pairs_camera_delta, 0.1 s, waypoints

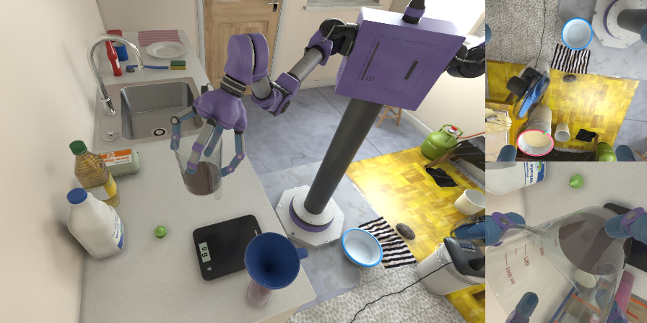R -108 -9 628, -44 83 33, 88 47 1, 118, tips 0 -71 177, 67 2 178, -1 67 179, -68 4 178. L 868 -140 732, -7 68 73, -95 -26 15, 195, tips 0 110 179, 110 0 179, 0 -110 179, -110 0 179. Camera 1677, 7 -68 -73

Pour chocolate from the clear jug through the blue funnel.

R: position x=+52 y=+3 z=-52 rotation rx=-2.3 ry=-3.3 rz=-7.4 grip=-15 thumb thumb_x=+0 thumb_y=+14 thumb_z=+0 index index_x=-41 index_y=+10 index_z=-12 middle middle_x=+3 middle_y=-42 middle_z=-14 ring ring_x=+43 ring_y=-2 ring_z=-12 | L: position x=+0 y=+0 z=+0 rotation rx=+0.0 ry=-0.1 rz=+0.1
